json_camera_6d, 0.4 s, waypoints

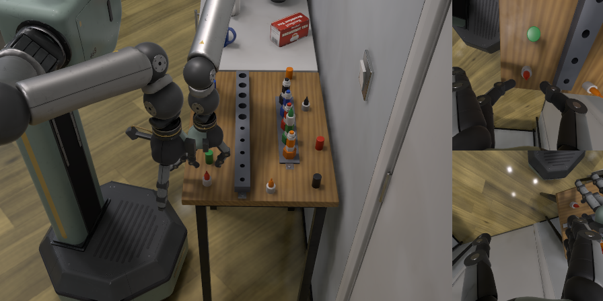R -119 62 1176, 1 69 73, 25 -70 66, 126, tips 0 -75 145, 23 74 147, 0 74 147, -23 74 147. L -53 34 1445, 1 68 73, 100 -2 1, 41, tips 0 30 145, 23 -101 131, 0 -28 147, -23 -100 132. Base. Camera 1156, -1 -69 -73
{"right": {"position": [-0.119, 0.062, 1.176], "rotation": [-0.967, -0.182, 0.179, 0.255, -0.704, 0.663], "gripper": 0.126, "thumb": [0.000, -0.075, 0.145], "index": [0.023, 0.074, 0.147], "middle": [0.000, 0.074, 0.147], "ring": [-0.023, 0.074, 0.147]}, "left": {"position": [-0.053, 0.034, 1.445], "rotation": [-0.027, -0.733, 0.680, 1.000, -0.025, 0.013], "gripper": 0.041, "thumb": [0.000, 0.030, 0.145], "index": [0.023, -0.101, 0.131], "middle": [0.000, -0.028, 0.147], "ring": [-0.023, -0.100, 0.132]}, "base": [0.000, 0.000, 0.000]}

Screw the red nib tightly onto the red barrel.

{"right": {"position": [-0.119, 0.062, 1.176], "rotation": [-0.967, -0.181, 0.180, 0.255, -0.703, 0.664], "gripper": 0.126, "thumb": [0.000, -0.075, 0.145], "index": [0.023, 0.074, 0.147], "middle": [0.000, 0.074, 0.147], "ring": [-0.023, 0.074, 0.147]}, "left": {"position": [-0.053, 0.037, 1.447], "rotation": [-0.054, -0.731, 0.680, 0.999, -0.042, 0.034], "gripper": 0.041, "thumb": [0.000, 0.030, 0.145], "index": [0.023, -0.103, 0.129], "middle": [0.000, -0.029, 0.147], "ring": [-0.023, -0.103, 0.129]}, "base": [0.000, 0.000, 0.000]}
